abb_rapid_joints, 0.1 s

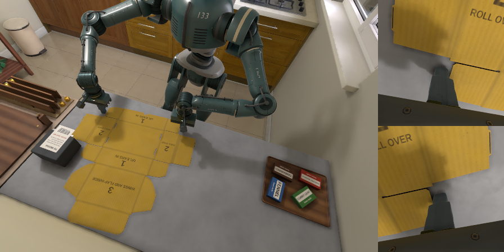R joints 72 40 -91 80 78 -75 23, 516 -239 12, 0 -1 -100, 32 -95 1, 0. L joints 58 43 -82 112 63 -85 88, 380 157 12, 0 0 -100, 33 -94 0, 0. Torso joints 423. Base. Camera 804 386 762, -51 -24 -83, -52 85 8
T_ROB_R: MoveAbsJ [71.8,40.3,-91.0,80.0,78.1,-75.3,22.5], vmax, fine, tool0;
T_ROB_R: g_MoveTo 0.0;
T_ROB_L: MoveAbsJ [58.0,43.4,-82.4,112.3,63.0,-85.1,87.6], vmax, fine, tool0;
T_ROB_L: g_MoveTo 0.0;
Set_torso [423.2];
Set_base [0.0,0.0,0.0];

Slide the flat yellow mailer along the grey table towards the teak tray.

T_ROB_R: MoveAbsJ [71.7,40.0,-91.1,79.8,78.0,-75.3,22.6], vmax, fine, tool0;
T_ROB_R: g_MoveTo 0.1;
T_ROB_L: MoveAbsJ [58.0,43.0,-82.5,111.9,63.0,-85.1,87.6], vmax, fine, tool0;
Set_base [0.1,0.0,0.0];
